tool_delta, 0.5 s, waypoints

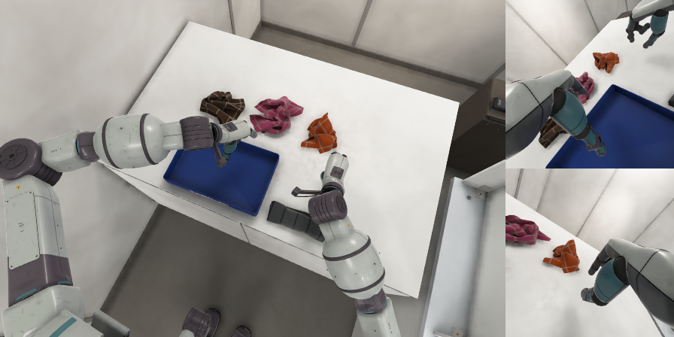R 241 948 360, 16 93 33, 42 -37 83, 22, tips 21 29 153, 22 87 155, 9 55 93. L -83 894 423, -1 100 0, -73 -1 -68, 86, tips 21 14 152, 22 -130 153, 9 -54 93. Base. Camera 1847, -4 93 36, 100 4 0

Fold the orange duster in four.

R547568551489500500499t500500500i500500500m500500500 L500500500500500500499t500499500i500500500m500500500 B500500500
